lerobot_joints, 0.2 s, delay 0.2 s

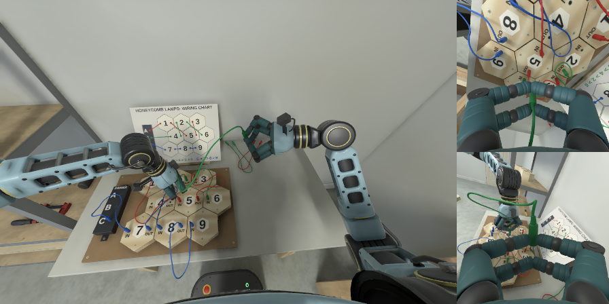R joints 15 27 -3 127 87 -75 39, 442 -75 371, 28 92 -28, 93 -19 31, 5, tips 19 -10 108, 19 11 108, -19 5 107, -19 -5 107. L joints 88 57 -99 121 -97 69 93, 419 147 185, 10 -19 -98, 88 47 0, 0, tips 19 3 110, 19 -7 110, -19 -9 108, -19 8 108. Torso joints 774. Base. Head -5 48. Camera 132 -7 672, 67 -6 -74, -9 -100 0
{"right_j1.pos": 15.3, "right_j2.pos": 27.4, "right_j3.pos": -2.7, "right_j4.pos": 127.0, "right_j5.pos": 86.6, "right_j6.pos": -74.6, "right_j7.pos": 39.0, "right_grip.pos": 4, "right_thumb_x.pos": 18.6, "right_thumb_y.pos": -9.8, "right_thumb_z.pos": 108.1, "right_index_x.pos": 18.6, "right_index_y.pos": 11.0, "right_index_z.pos": 108.1, "right_middle_x.pos": -18.6, "right_middle_y.pos": 5.2, "right_middle_z.pos": 106.9, "right_ring_x.pos": -18.6, "right_ring_y.pos": -5.2, "right_ring_z.pos": 107.1, "left_j1.pos": 88.1, "left_j2.pos": 56.8, "left_j3.pos": -99.5, "left_j4.pos": 121.4, "left_j5.pos": -97.3, "left_j6.pos": 68.6, "left_j7.pos": 93.4, "left_grip.pos": 0, "left_thumb_x.pos": 18.6, "left_thumb_y.pos": 3.2, "left_thumb_z.pos": 109.8, "left_index_x.pos": 18.6, "left_index_y.pos": -7.3, "left_index_z.pos": 110.4, "left_middle_x.pos": -18.6, "left_middle_y.pos": -8.6, "left_middle_z.pos": 108.4, "left_ring_x.pos": -18.6, "left_ring_y.pos": 8.5, "left_ring_z.pos": 108.4, "t1.pos": 773.7, "forward.pos": 0.0, "left.pos": 0.0, "turn_left.pos": 0.0, "pan.pos": -5.0, "tilt.pos": 48.0}

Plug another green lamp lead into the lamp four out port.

{"right_j1.pos": 2.2, "right_j2.pos": 22.8, "right_j3.pos": -7.8, "right_j4.pos": 117.0, "right_j5.pos": 83.4, "right_j6.pos": -66.7, "right_j7.pos": 17.1, "right_grip.pos": 0, "right_thumb_x.pos": 18.6, "right_thumb_y.pos": -2.6, "right_thumb_z.pos": 103.9, "right_index_x.pos": 24.6, "right_index_y.pos": -1.0, "right_index_z.pos": 98.1, "right_middle_x.pos": -18.6, "right_middle_y.pos": -4.6, "right_middle_z.pos": 99.1, "right_ring_x.pos": -18.6, "right_ring_y.pos": 4.0, "right_ring_z.pos": 99.9, "left_j1.pos": 80.9, "left_j2.pos": 67.7, "left_j3.pos": -105.1, "left_j4.pos": 119.5, "left_j5.pos": -106.6, "left_j6.pos": 58.8, "left_j7.pos": 98.5, "left_grip.pos": 0, "left_thumb_x.pos": 18.6, "left_thumb_y.pos": -3.4, "left_thumb_z.pos": 104.8, "left_index_x.pos": 18.6, "left_index_y.pos": 2.1, "left_index_z.pos": 104.1, "left_middle_x.pos": -18.6, "left_middle_y.pos": -2.8, "left_middle_z.pos": 104.3, "left_ring_x.pos": -18.6, "left_ring_y.pos": 2.7, "left_ring_z.pos": 104.3, "t1.pos": 773.6, "forward.pos": -0.1, "left.pos": 0.0, "turn_left.pos": 0.0, "pan.pos": -5.0, "tilt.pos": 47.9}
